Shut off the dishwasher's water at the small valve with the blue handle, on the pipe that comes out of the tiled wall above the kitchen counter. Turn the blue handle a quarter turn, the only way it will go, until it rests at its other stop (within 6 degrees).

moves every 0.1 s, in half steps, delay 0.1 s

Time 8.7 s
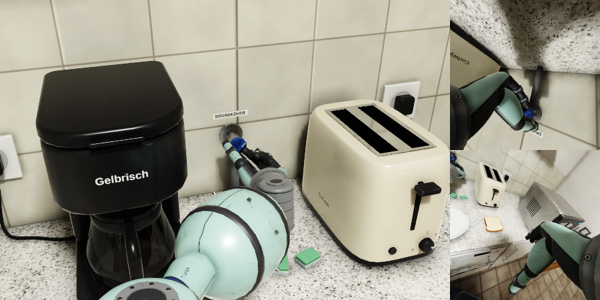C529 R588569287501600500549499587096t515488623i521606624m504606625r487607622e648511226 L504605441452476584446433449022t517494625i520458617m505456616r491469578e479583314

Li500497501m500499500
Lt500483500i500496502
Lt499474500
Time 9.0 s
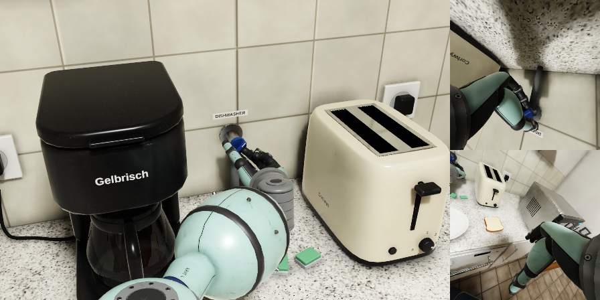C529 R588569287501600500549499587096t515488623i521606624m504606625r487607622e648511226 L504605441452476584446433449022t517493625i520457617m505456616r491469578e479583314

Lt500475500i501496503
Lt500484499
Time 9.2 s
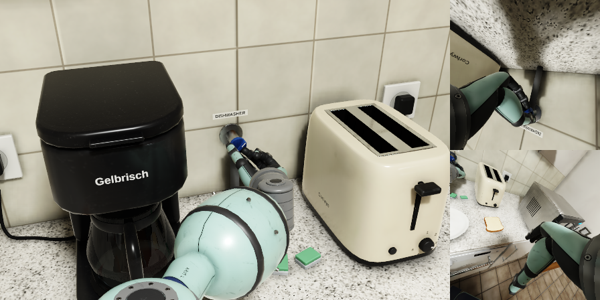C529 R588569287501600501549499587096t515488623i521606624m504606625r487607622e648511226 L504604441452476584446433449007t517478626i520457617m505455616r491469578e479583314

Lt501478496
L496500502t501473493i500499502
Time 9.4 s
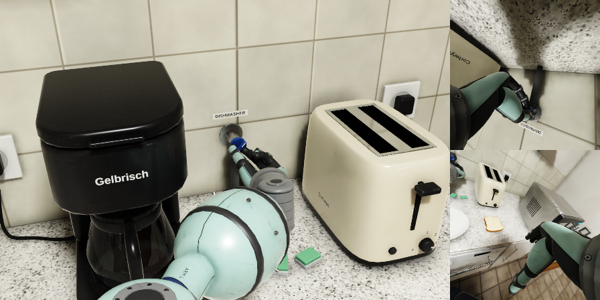C529 R588569287501600501549499587096t515488623i521606624m504606625r487607622e648511226 L504604440452475584446433449004t517474626i521455619m505455616r491469578e479583314

Lt501468490i500501501m500501500
Lt501465488i499503500m500503500
Lt500464486i499505498m500505499
Lt500463484i499506496m500506498
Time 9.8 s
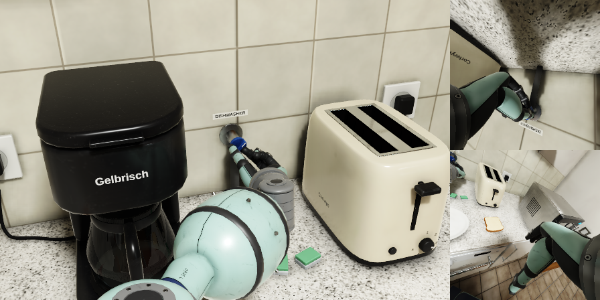C529 R588569287501600501549499587096t515488623i521606624m504606625r487607622e648511226 L504604440451475584446433449002t517472626i521455619m505454617r491469578e478583314

hold
Lt501491496i501503497m501504496
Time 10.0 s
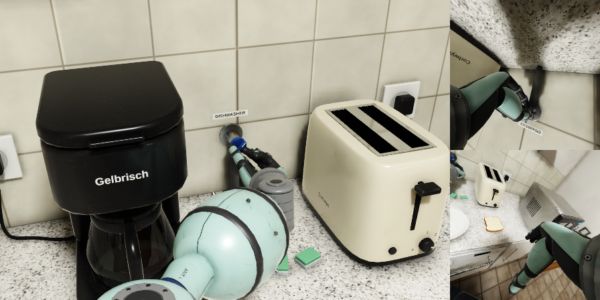C529 R588569287501600501549499587096t515488623i521606624m504606625r487607622e648511226 L504604440451475584446433449002t516472626i520455619m504453618r491469578e478583314

Lt500488496i501504496m499506494
L496500502499502497500t500485496i501505496m498507493
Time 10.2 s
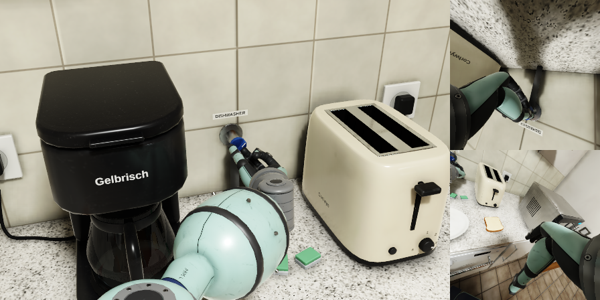C529 R588569287501600501549499587096t515488623i521606624m504606625r487607622e648511226 L504604440452475584446433449003t517472626i519456618m506454617r491469578e478583314

L499498497501502489500t500480496m500507494
L501496494506500478500t500475494i499506497m501507495
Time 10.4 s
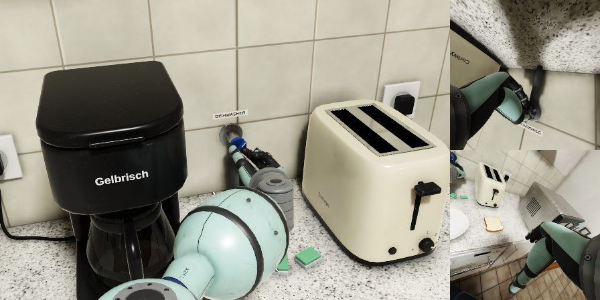C529 R588569287501600501549499587096t515488623i521606624m504606625r487607622e648511226 L504604441452475584445434449003t517474625i521456617m505455615r491469578e478583314

L503494495508500466500i497506498m500507497
L505492496510500455500
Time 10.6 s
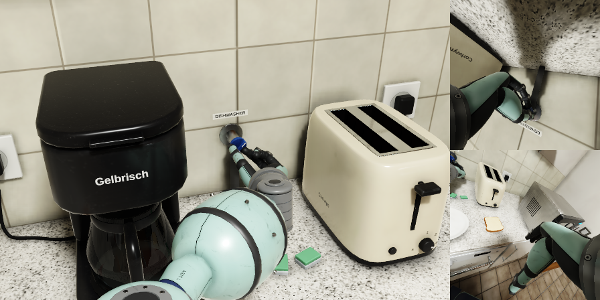C529 R588569287501600500549499587096t515488623i521606624m504606625r487607622e648511226 L504604440450477584441439448003t516473626i522457617m505454615r491469578e478584314

L506490497513500450500t503487497i499499501m501503501e528520507
L505490499515500449500t505482495i500498501m500504501
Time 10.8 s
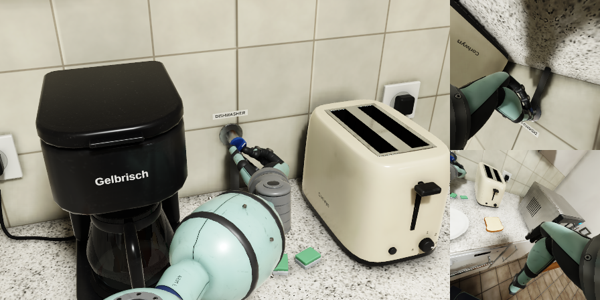C529 R588569287501600500549499587096t515488623i521606624m504606625r487607622e648511226 L505604440447482583432451446003t515474626i522458618m505454616r491469578e477586313

L505488499515500449500t506477493m500505500
L505490499513500450500t505473491i499500499m500507497
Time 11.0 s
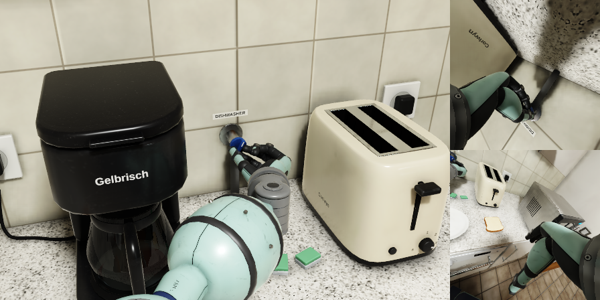C529 R588569287501600500549499587096t515488623i521606624m504606625r487607622e648511226 L505603441444488582424468443003t517473626i521456619m505453618r491469578e477587312

L505490499513500450500t503470489i499502498m501509494
L505488499514500448500t501467488i498504497m501510492
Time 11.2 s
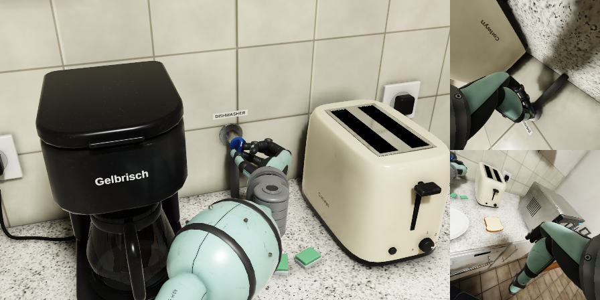C529 R588569287501600500549499587096t515488623i521606624m504606625r487607622e648511226 L506603441442495582420485442003t519472626i522455619m504454619r491469578e477590312

L505488499515500449500
L506486497514502451500
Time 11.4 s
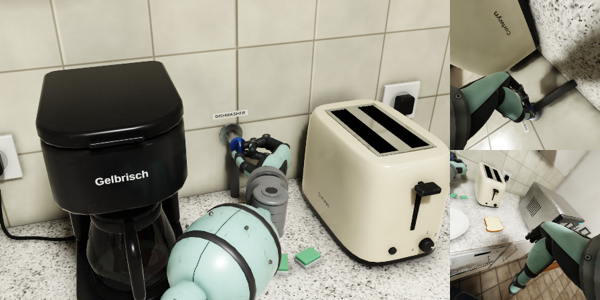C529 R588569287501600501549499587096t515488623i521606624m504606625r487607622e648511226 L506602441442502581419503442003t519472626i521454618m504454618r491469578e477593311

L505486496514502451500t497492498i500503499m500502497
L505484496515500449500t495489497i500505499m500503496e544526507
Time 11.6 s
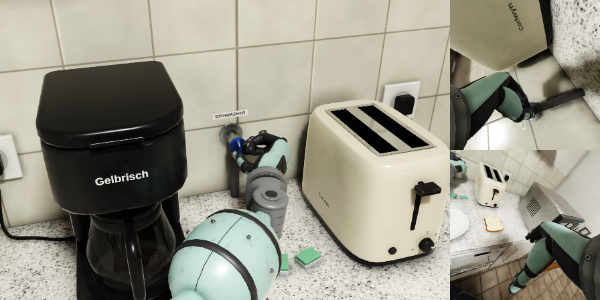C529 R587569287501600501549499587096t515488623i521606624m504606625r487607622e648511226 L506602441443508582421520442002t519472626i520455618m505454618r491469578e478597311

L506484494515500449500t493486496i500506499m500503495
L504482493515500449500t494480495i500506498m501505494
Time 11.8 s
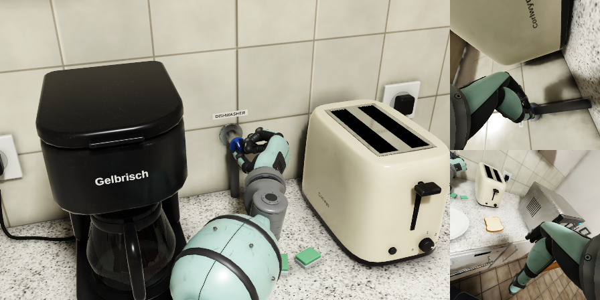C529 R587569287501600500549499587096t515488623i521606624m504606625r487607622e648511226 L506601441445514582426538444004t517474626i520456618m504454617r491469578e479599310

L502480492514500451500t496473493m502507494
L502480492514500451500t499471492i500501498m502510494
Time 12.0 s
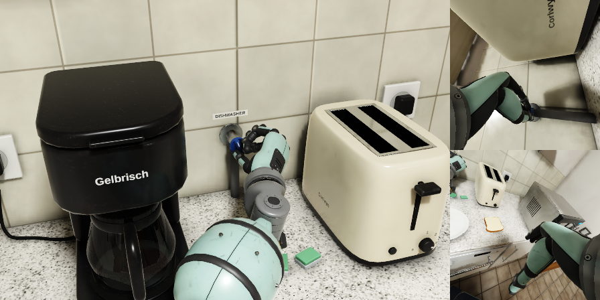C529 R588569287501600500549499587096t515488623i521606624m504606625r487607622e648511226 L506601441448520583435554446005t514476626i520459618m503453616r491469578e481602310

L502480492514500460500
L502482492510500471500
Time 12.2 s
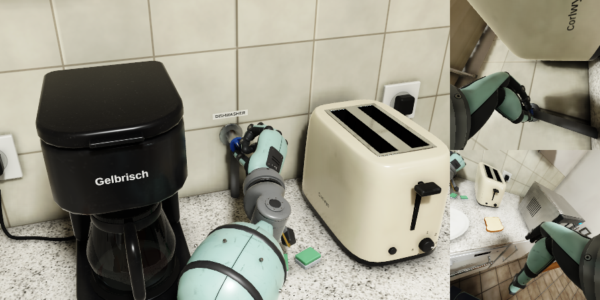C529 R587569287501600500549499587096t515488623i521606624m504606625r487607622e648511226 L506600441452525584446567449003t513475626i521460617m505454615r491469578e482605309

L500484491506500485500
L500486491503500495500t507485497i500496502m500499503
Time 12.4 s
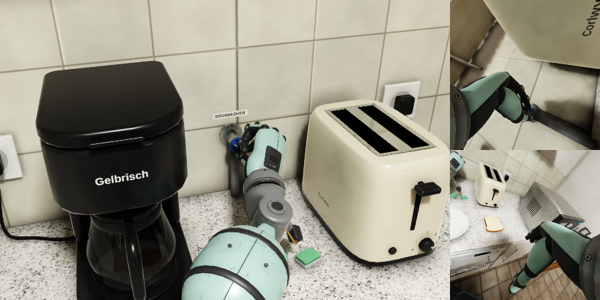C529 R587569287501600500549499587096t515488623i521606624m504606625r487607622e648511226 L506600441455527585454574452002t513475626i521459617m505456615r491469578e484606309

Lt510478494i500494503
Lt512473491i500493503m500499503
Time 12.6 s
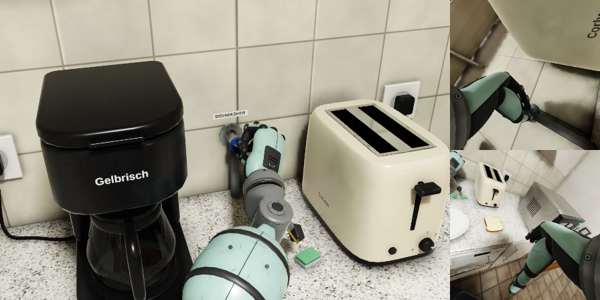C529 R588569287501600500549499587096t515488623i521606624m504606625r487607622e648511226 L506600441456528585455575452003t513475626i521458617m505456615r491469578e484606309

Lt499491498i500484507m499485507r499496518
L507488492t497494497i501479507m499482508r497474541
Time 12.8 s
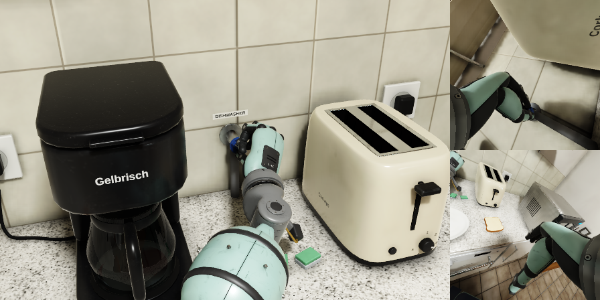C529 R587569287501600500549499587096t515488623i521606624m504606625r487607622e648511226 L506600441455528585455575452005t517474626i521454619m505454618r491469578e484606309

L509486489t497498497i501472507m499472509r496463540
L507486488t499501497i500467506m499473508r497465523
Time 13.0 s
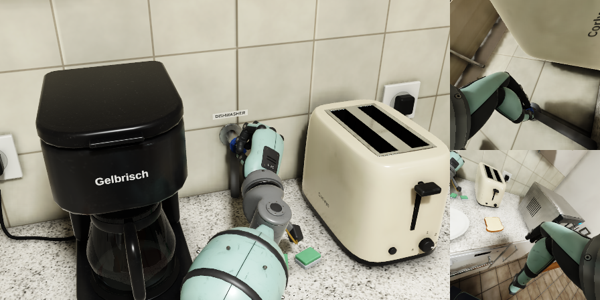C529 R587569287501600501549499587096t515488623i521606624m504606625r487607622e648511226 L506600440456528585455575452009t515474626i520452620m504450619r490465598e483606308

L503490486t500503498m500472504r499476506
L506490473t500506498i500492499m500490499r500487501
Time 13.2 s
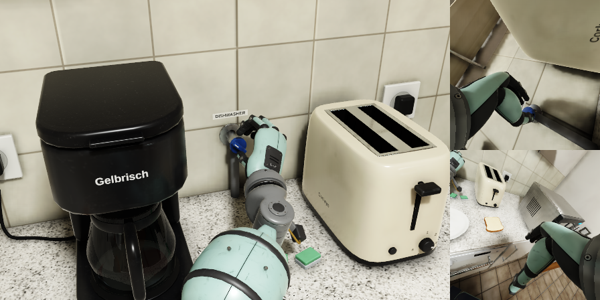C529 R588569287501600500549499587096t515488623i521606624m504606625r487607622e648511226 L507599440456527585455576452034t514478624i521428626m504429627r487437620e483607308

L507486460t500511500i500497499m500495498r500488501
L510470450t501512501i500495499m500497498r500488500
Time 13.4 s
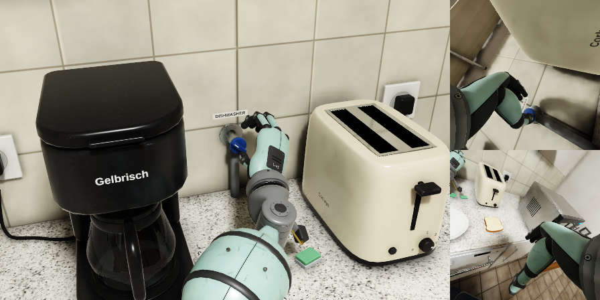C529 R588569287501600500549499587096t515488623i521606624m504606625r487607622e648511226 L508599438456528585455576452045t514479623i521420626m504418627r487426621e481607307

L513452445t501512502i500492500m500493500r500488500
L512434447t501511501i500490500m500491500r500488500
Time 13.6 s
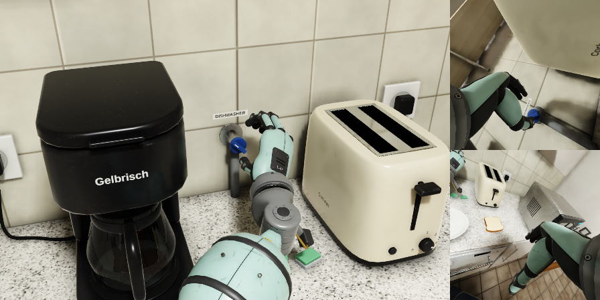C529 R588569287501600500549499587096t515488623i521606624m504606625r487607622e648511226 L509596433456527585455576452053t514487623i521418625m504418625r487419622e477608306

L509428452t500511500i500489500m500489500r500489500
L506438465t500511500i500489500m500489500r500489500e500478509
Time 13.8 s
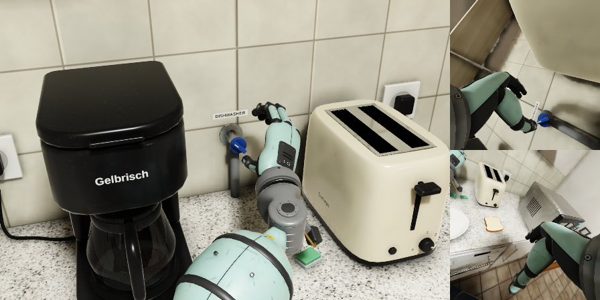C529 R588569287501600500549499587096t515488623i521606624m504606625r487607622e648511226 L511590428456528585455576452066t515494624i521412625m504412625r487412622e473606304

L503454474t500512500i500493501m500489500r500490500
L501476487t500511499i500493500m500489500r500492500
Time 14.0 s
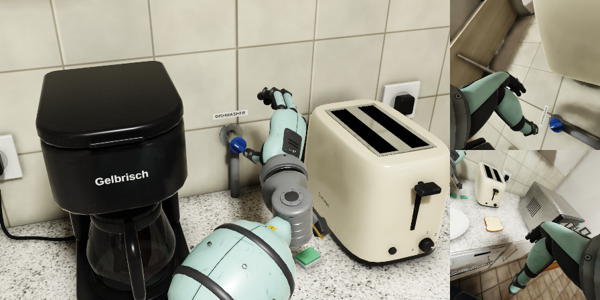C529 R588569287501600500549499587096t515488623i521606624m504606625r487607622e648511226 L512583424456528585455576452080t515500624i521405625m504405625r487405622e470604304

L499492495t500508499i500493499m500492500r500493500
Li500494498r500494500
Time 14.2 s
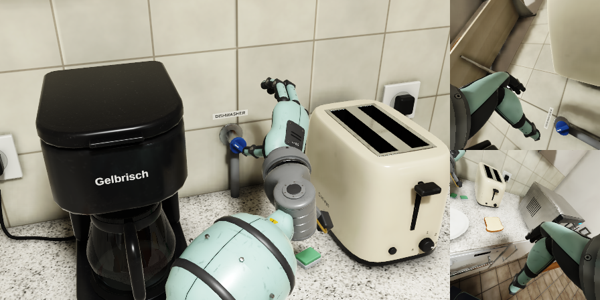C529 R588569287501600501549499587096t515488623i521606624m504606625r487607622e648511226 L512580422456528585455576452094t515509624i521400626m504398625r487399622e469602304

hold
hold
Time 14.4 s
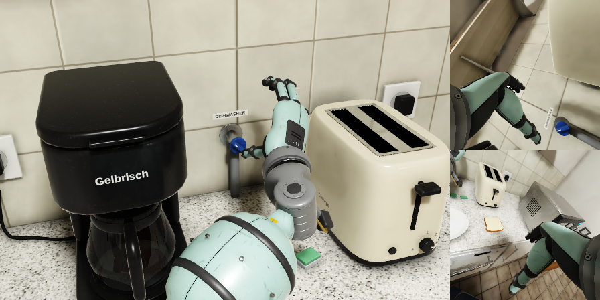C529 R588569287501600500549499587096t515488623i521606624m504606625r487607622e648511226 L512580423456528585455576452096t515512623i521395625m504394625r487394622e469602304

hold
hold
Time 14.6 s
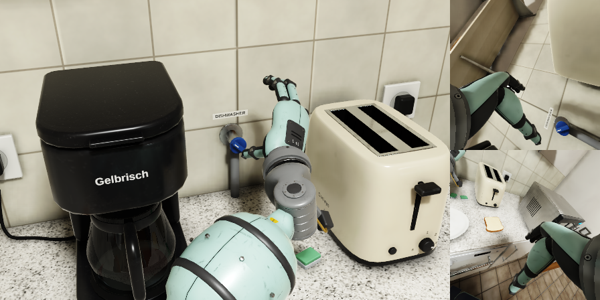C529 R588569287501600500549499587096t515488623i521606624m504606625r487607622e648511226 L512580423456528585455576452096t515512623i521398625m504394626r487393622e469602304

hold
hold
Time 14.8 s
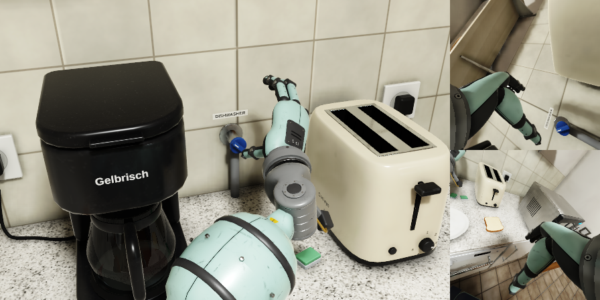C529 R588569287501600500549499587096t515488623i521606624m504606625r487607622e648511226 L512580423456528585455576452096t515512623i521398625m504394626r487393622e469602304

hold
hold
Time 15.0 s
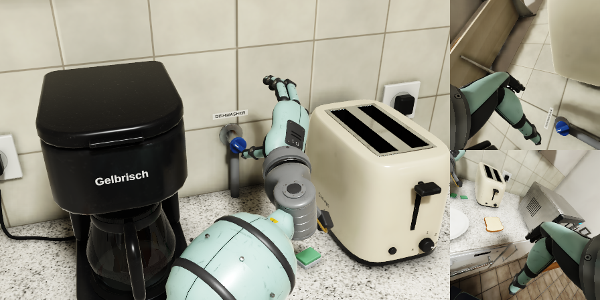C529 R588569287501600500549499587096t515488623i521606624m504606625r487607622e648511226 L512580423456528585455576452096t515512623i521398625m504394626r487393622e469602304

hold
hold
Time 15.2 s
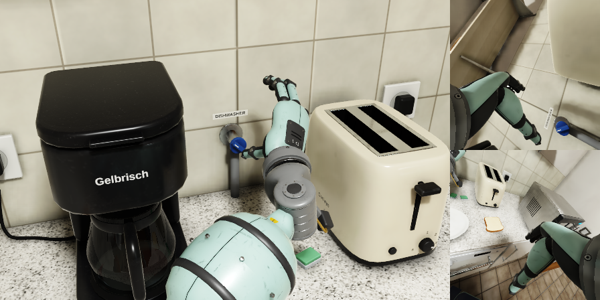C529 R588569287501600500549499587096t515488623i521606624m504606625r487607622e648511226 L512580423456528585455576452096t515512623i521398625m504394626r487393622e469602304

done
